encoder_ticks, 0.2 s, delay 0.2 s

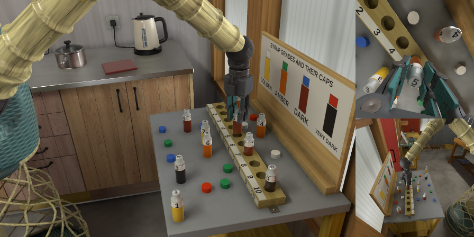R joints 138 34 7 92 -39 -51 -6, 774 -471 972, 0 0 -100, 25 -97 0, 28. Torso joints 636. Base. Camera 126 -1179 1497, 44 76 -49, 84 -53 -7
3624,2433,2125,3096,1602,1468,1980,28,636,0,0,2048

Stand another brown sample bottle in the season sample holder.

3603,2433,2123,3097,1600,1492,1981,19,636,0,0,2048
